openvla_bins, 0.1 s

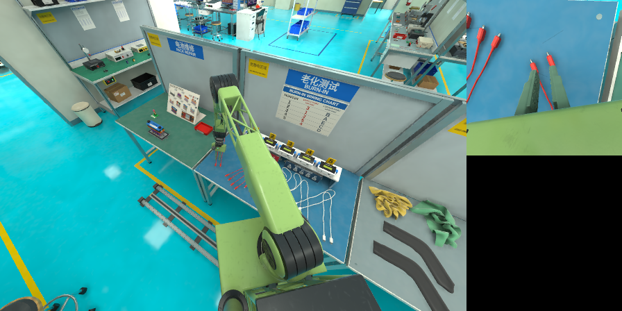R -129 37 1284, -13 91 39, -97 -20 14, 20. Base. Head -10 52. Camera 1088, 0 -62 -79

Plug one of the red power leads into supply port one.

130 131 131 127 126 125 49 128 128 128 128 128
